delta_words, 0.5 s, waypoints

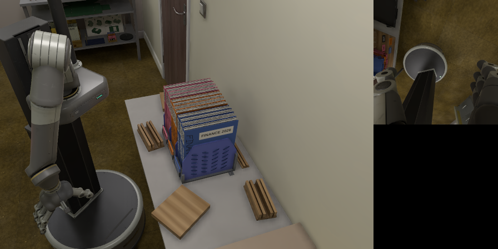R -461 1067 678, -1 99 12, -80 6 -60, 152, tips 0 -104 168, 30 103 171, 0 103 171, -30 103 171. Base. Camera 1181, 1 67 74, 100 -1 0

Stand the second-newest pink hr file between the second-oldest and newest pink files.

R right 67 down 4 away 8 tipnear 1 ccw 15 tipright 1t500494495i500505496m500505496r500505496 B500500500
